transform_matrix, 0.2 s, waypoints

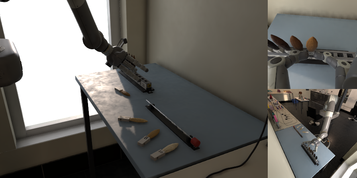R 723 321 68, 74 -5 -67, -5 -100 1, 12, tips 0 -22 158, 30 126 156, 0 14 160, -30 126 155. Camera 129 -786 500, 43 81 -40, 88 -48 -2
matrix: 0.668 -0.050 0.742 0.723 -0.023 -0.999 -0.047 0.321 0.744 0.014 -0.668 0.068; gripper: 0.012; thumb: 0.000 -0.022 0.158; index: 0.030 0.126 0.156; middle: 0.000 0.014 0.160; ring: -0.030 0.126 0.155

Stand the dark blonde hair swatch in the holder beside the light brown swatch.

matrix: 0.717 -0.024 0.697 0.721 -0.021 -1.000 -0.013 0.321 0.697 -0.005 -0.717 0.066; gripper: 0.000; thumb: 0.000 -0.012 0.152; middle: 0.000 -0.002 0.150
